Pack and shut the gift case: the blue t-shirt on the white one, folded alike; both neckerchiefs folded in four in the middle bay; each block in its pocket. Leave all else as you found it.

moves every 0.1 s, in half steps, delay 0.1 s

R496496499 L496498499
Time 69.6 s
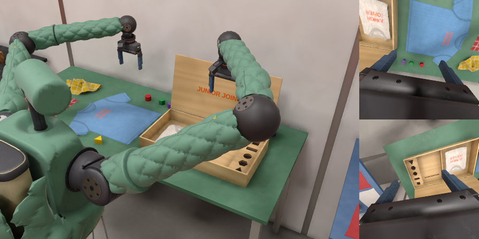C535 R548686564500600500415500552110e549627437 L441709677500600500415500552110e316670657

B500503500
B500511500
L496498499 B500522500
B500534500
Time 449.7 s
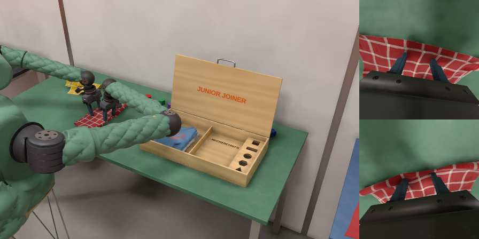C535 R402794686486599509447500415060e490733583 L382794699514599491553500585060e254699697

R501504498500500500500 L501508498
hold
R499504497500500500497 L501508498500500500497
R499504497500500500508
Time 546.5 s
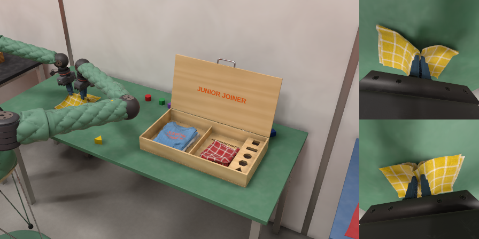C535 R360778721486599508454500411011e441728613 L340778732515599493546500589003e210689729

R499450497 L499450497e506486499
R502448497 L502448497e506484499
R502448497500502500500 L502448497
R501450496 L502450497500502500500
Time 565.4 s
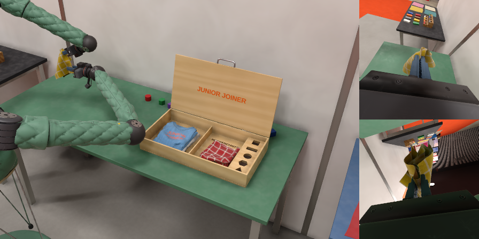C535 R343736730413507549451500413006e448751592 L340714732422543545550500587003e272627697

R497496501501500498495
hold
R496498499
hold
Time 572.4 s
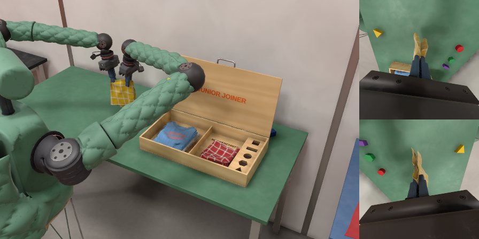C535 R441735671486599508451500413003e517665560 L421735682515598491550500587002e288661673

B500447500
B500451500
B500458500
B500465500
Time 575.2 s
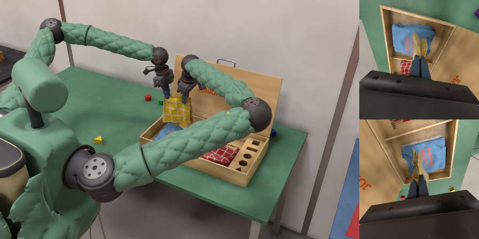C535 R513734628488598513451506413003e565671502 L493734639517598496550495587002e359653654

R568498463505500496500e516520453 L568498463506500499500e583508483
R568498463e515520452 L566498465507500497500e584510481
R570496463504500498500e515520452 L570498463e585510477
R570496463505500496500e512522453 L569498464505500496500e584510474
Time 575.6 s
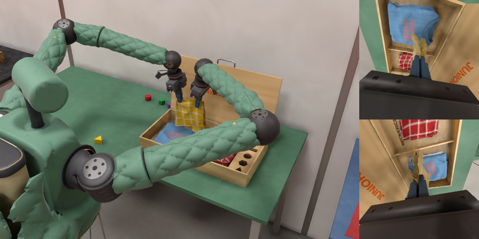C535 R528734620489598516451509413003e569674489 L508734631519598500549491587002e375652649

R569498464506500494500e511522454 L568498466507500497500e583512473
R571498465506500494500e510522456 L569500464508500496500e584514471
R571498465508500496500e508522455 L571502465508500496500e584514467
R570502467508500496500e507524457 L569504469509500494500e581514465
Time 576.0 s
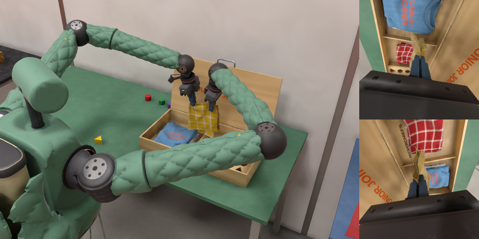C535 R544735613492597521452515414003e571678476 L524734624521598504549486586002e390651643

R570504470509502494500e507526457 L570506470511500495500e582516463
R563506474509502494500e504524464 L563506474512500493500e575518466
R555506479510500492500e504522469 L555506479512500493500e567518468
R542504484509500494500e503518478 L540506486509500494500e554518473
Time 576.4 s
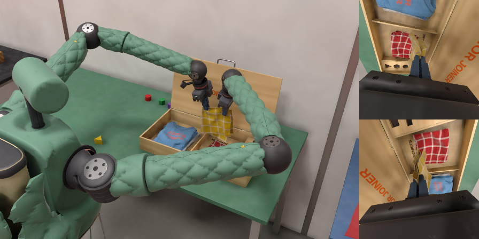C535 R559737607496596528452522415003e572682466 L538737618525596511548478585002e403652636

R527500489506500494500 L527502492507500497500
R511498495 L511500495504500498500
hold
R497496501
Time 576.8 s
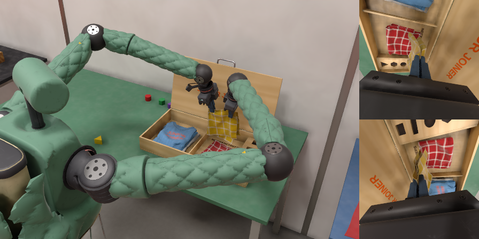C535 R563737606498595530452526416003e572683463 L543737617527595514548474584002e406652633

hold
hold
hold
hold
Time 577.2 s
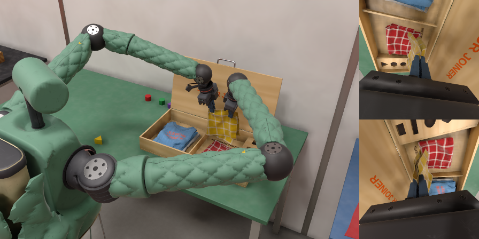C535 R563738606498595530452526416003e572683463 L543737617527595514548474584002e407652633

hold
hold
hold
hold
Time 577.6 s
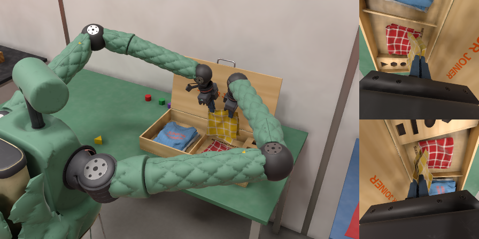C535 R563738606498595530452526416003e572683463 L543737617527595514548474584002e406652633

R501500506504500498500 L500500507504500498500
R507504514508500496500 L506504516508500496500
R512508522511500495500 L511510524511500495500
R515512529514500493500 L515514529514500493500
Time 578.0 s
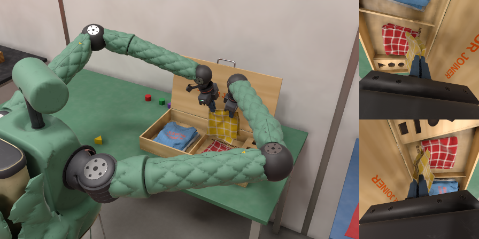C535 R564739609500594534453531417003e572684463 L544739620529594518547470583002e407652633

R515518532516500491500 L515518532516500491500e525512488
R515520529517500489500 L513520530517500489500
R510526521519500489500 L507526522519500489500
R503532509519500489500 L501534510519500489500
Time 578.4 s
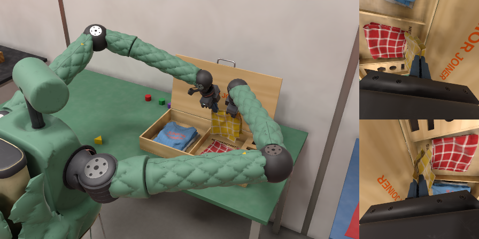C535 R568744615506589545456543422003e573688464 L548744626536589529545457578002e410651631

R498536499518500491500e502522489 L497536498518500491500
R493538488516500491500 L494536491516500491500
R491532482509500494500 L488532485511498495500
R484530477505500496500 L483530479505498496500e525514488
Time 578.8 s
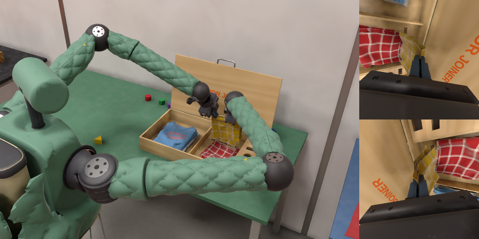C535 R567754613512583555459554427003e573692458 L547754624541583539541445573002e412650628

R482524473504500498500 L482524473
R479520467 L478520468503500499500
R477516463 L475518465
R477516463 L475516465
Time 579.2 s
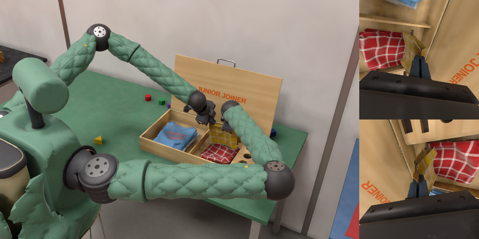C535 R563758606512582556459556428003e573695452 L543758617542582540541444572002e414649626

R477520466 L477520466e517512492
R479522467 L478522468e519514493
R480524468 L479524470499500502500e519520496
R479526470497500501500 L479526470496500502500e518522498
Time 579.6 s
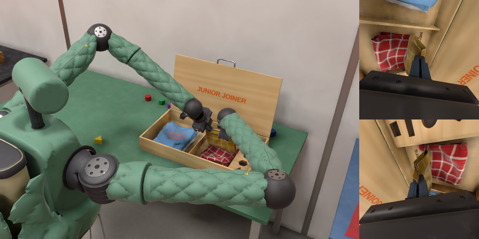C535 R559764599512582556459555428003e572698446 L539764611541582539541445572002e415649625

R481528471496500502500 L478528471496500502500
R481526471496500502500 L480528472496500502500
R483528472496500502500 L480530472496500502500
R483530472493500503500e500504500 L480532472495500504500
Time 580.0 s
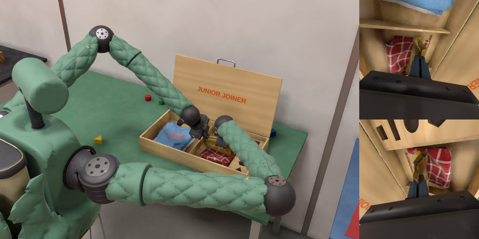C535 R556770594511584554458553426003e572700442 L536770605540584537542447574002e416652625

R482530473493500503500 L483532475495500504500
R483532475493500503500 L483532475492500504500
R483536475492500504500 L480536475491500506500
R483532475489500505500 L482532476491500506500e514538504
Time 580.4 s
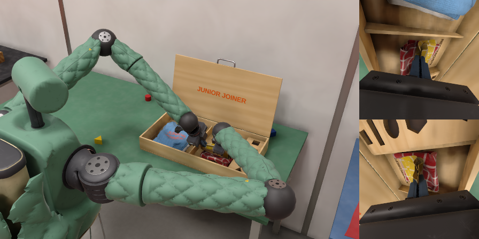C535 R552779588508587548456547423003e571701441 L532779599537588531544454577002e418656627

R486530478488500507500e503502514 L484532480489500505500e512536503
R488526482488500507500 L487528484488500507500
R489520488489500505500 L489520488491498506500
R492514490492500504500 L491514492492500504500
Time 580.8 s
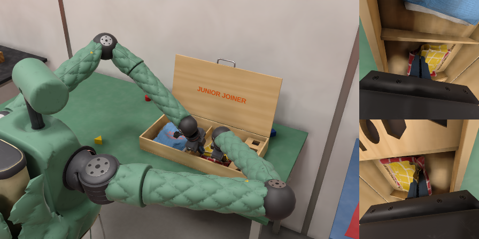C535 R550785584504591541455538420003e572702442 L530785596533591525545461580002e419661628

R496504495 L496506495496500502500
L497500498
R498496499
hold
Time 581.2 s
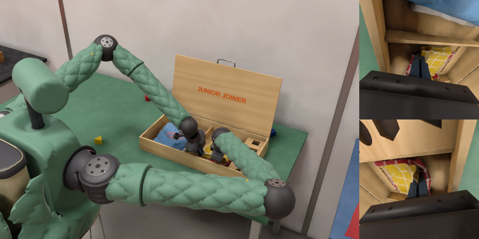C535 R550786584503591540454537419003e572702442 L530786595532592524546463581002e419662629

hold
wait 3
R498496499500500500523 L496496499500500500523
hold
hold
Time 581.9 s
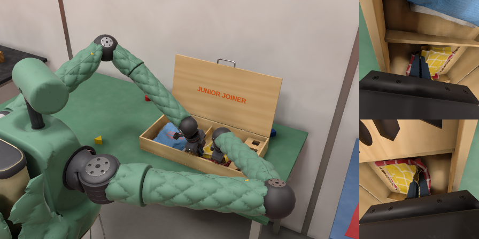C535 R550786584503591540454537419025e572702442 L530786596532592524546463581011e419662629

L498498499
hold
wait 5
L499496497
hold
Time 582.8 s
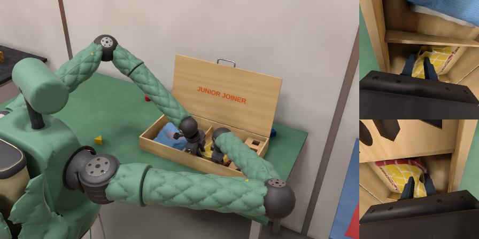C535 R550786584503591540454537419026e572702442 L530786596532592524546463581025e419662629

L498496499
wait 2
R497496498 L497494498
R491490492494500501500 L494490491496500502500
R487482484491500503500 L488482485492500504500
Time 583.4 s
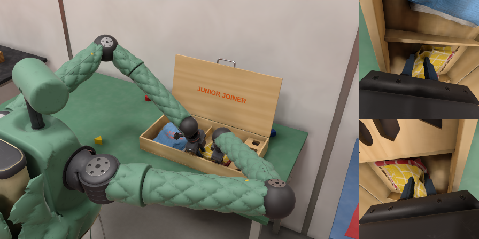C535 R550786584503592540454537419026e572702442 L530785595532592523546463581025e418662629

R484470480488500507500 L484472480488500507500
R484462477487500508500 L484462477486500507500
R484456477484500509500 L484454477484500509500e490504512
R486450478484500509500 L486450478484500509500
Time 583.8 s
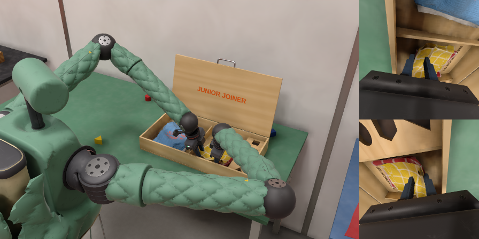C535 R547780579498595532453527416026e571699441 L528779591527595515547473584025e414661632

R492446490484500509500 L492448487484500509500
R500448500483500508500 L497450501484500509500
R505446511484500506500 L504448512486500510500
R510450514485500504500 L504450519489500509500e497516508
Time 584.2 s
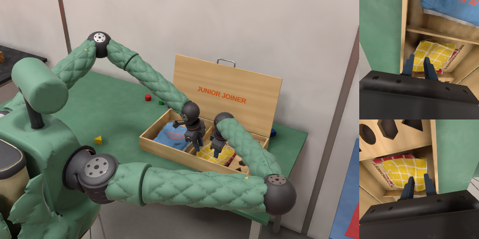C535 R547769578493598520451514414026e572696445 L527768589521598504549486586025e410662636

R518452517487500501500e505474544 L505452525493500510500
R524454518489500498500 L505454529496500509500
R526456519492500497500 L504456534497500508500
R527460520491502499500 L502460537497500508500
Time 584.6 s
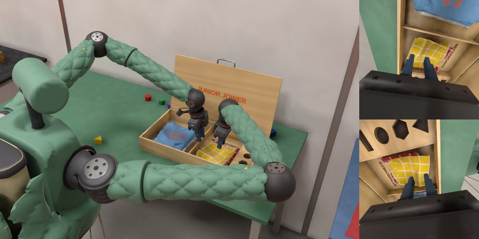C535 R552759582492599511451506413026e572690452 L528759595513599499550494587025e408661637

R532462521492502497500 L502462537497498508500
R529462522494500498500 L503462538498498506500e509506497
R526464519494500498500 L504464534499500504500
R522466517 L503468528499500504500
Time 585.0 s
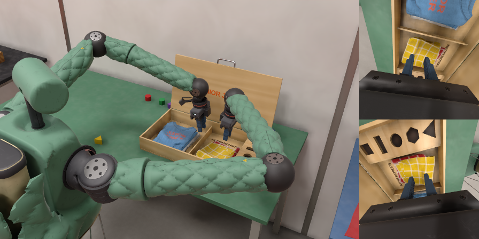C535 R559751587493600505451501413026e573687458 L530751604508600497550499587025e407660637

R517474511497500498500 L500476522
R512482508 L499482516499500502500
R505490503498500499500
hold
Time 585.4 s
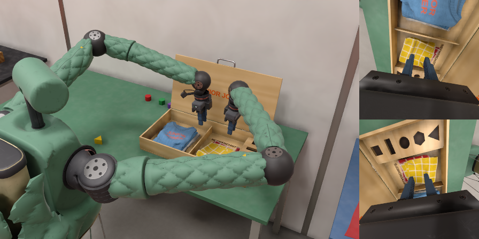C535 R562747589493600504451500413026e572685461 L530747608506600496549500587025e406661638

hold
hold
hold
B500499500
B500495500
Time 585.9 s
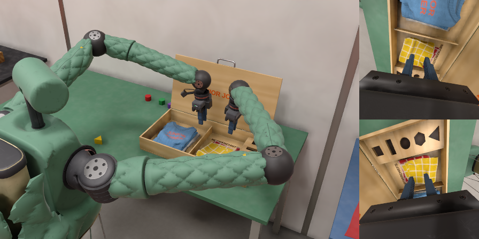C535 R562747589494600504451500413026e573685461 L530747608506600496549500587025e406660638

B500486500
R499498497 B500476500
L503498495502500501500 B500468500
B500463500
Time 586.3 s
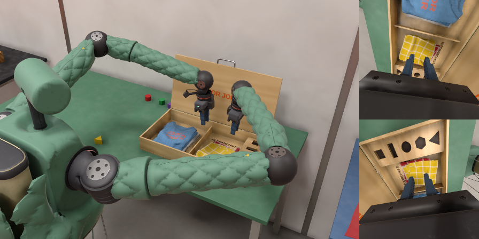C535 R570748584494600503451500413026e580686455 L538747603506600496549500587025e415661632

B500459500
B500459500
B500462500
B500468500
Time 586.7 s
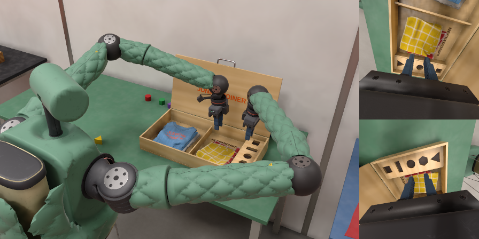C535 R583748576493600504451500413026e595685447 L551747595506600497549500587025e429660624

B500475499
B500485499
hold
hold
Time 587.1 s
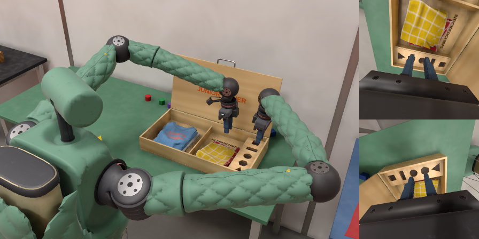C535 R591748572493600504451500413026e601685444 L559747590506600497549500587025e434660621

hold
hold
hold
hold
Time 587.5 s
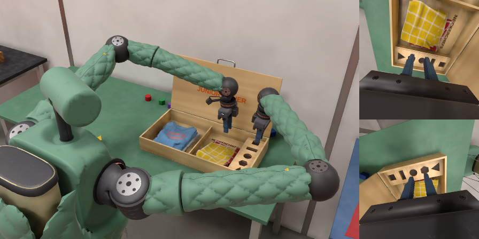C535 R590747572494600503450500413026e601686443 L558747591506600497549500587025e435660620

hold
hold
hold
hold
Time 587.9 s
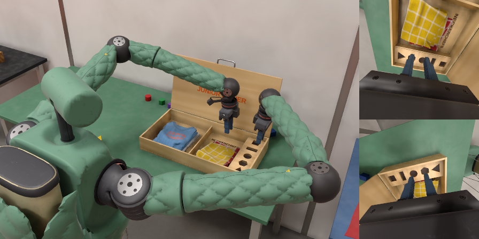C535 R591747572494600504450500413026e601685443 L559747591506600497549500587025e435660620

R502496497500500500540 L479496506500500500534
R506496494502500501540 L461494512500498500500
R510494492502500501540 L440492522e463498523
R513492492501500503540 L425492527500496500500e451494527
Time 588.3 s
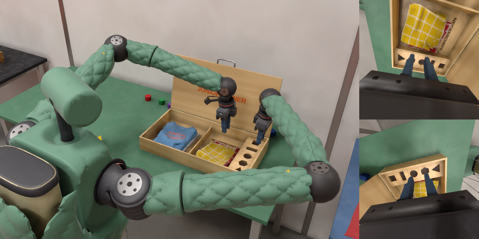C535 R592747571493600504451500413060e601686442 L551747593506600497549500587025e428658624

R516490491501500503540 L411490530e439494531
R516492491502500504500 L405492531501496503500e433496532
R517492489 L406492534501496503500e430496530
R518494488503500502500 L406494534501496503500e428498529
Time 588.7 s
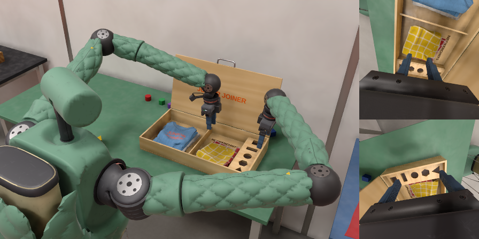C535 R595746570491599505451500413100e601687439 L535746599505600497546500589058e411654630

R518494491502500504500 L404494533502496501500e425498527
R517492492502500504500 L404494530500496500500e424500524
R516492491 L404494530499494502500e424502521
R515492488503500502500 L402494531e422504520
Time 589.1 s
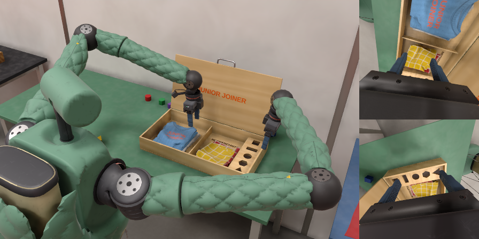C535 R600746567488599507451500413100e600688437 L512745607505600498543500590059e391652635

R517492489502500504500 L404496530501496503500e424504517
R517494489502500504500 L402498529501494503500e421506515
R516496491502500504500 L403496527e417508512
R516496491502500504500 L403496527502496501500e417508510
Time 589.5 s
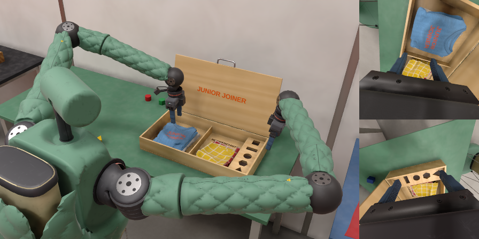C535 R604745565485598509451500413100e600689434 L492745613504600498540500592059e371651638

R514496493502500504500 L401498526501496503500e416510507
R513496492 L402498524501496503500e418512504
R514496490502500504500 L402500524499496502500e415514501
R514496490 L402502521499496502500e415518499
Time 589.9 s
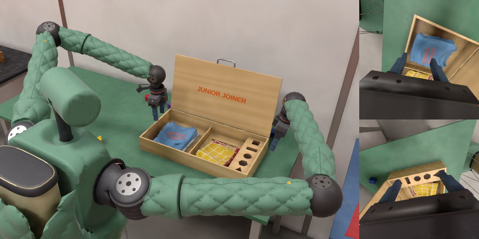C535 R607745564483598510451500413100e600690432 L474745618503600499537500593059e349652638

R514496490502500504500 L400504520502496501500e412520495
R512496493502500504500 L404506518502496501500e416522493
R514496493 L401508519e411526489
R512498493503500502500 L401510519501498503500e415530487
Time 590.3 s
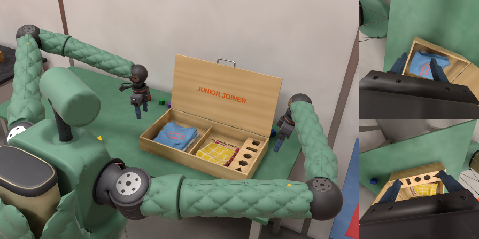C535 R611745562480597512451500413100e600691431 L453746622503600499535500594059e327656635

R512498493502500504500 L400512518501496503500e413534483
R513496492502500504500 L401514516e411536479
R511496491502500504500 L404516515501498503500e408558483
R511496491502500504500 L402518514501496503500e410576481
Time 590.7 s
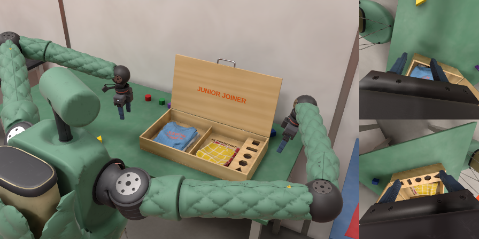C535 R614745561477596513451500413100e600692429 L432750626502600500533500594059e305665630

R512498493504500505500 L402524514501494503500e409570474
R509496494504500505500 L407530513501494503500e422558470
R511496491504500505500 L414542510e426574470
R511496491502500504500 L421554507500496500500e430576468
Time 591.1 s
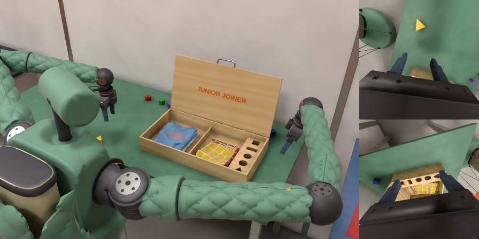C535 R617745559473595516451501413100e600693427 L410757629500600500529500596059e285681622

R506496494501500503500 L436560506500496500500
R502496497501500503500 L455558503502496501500
L474548502
R501498498502500501500 L490534501500498500500e501528506
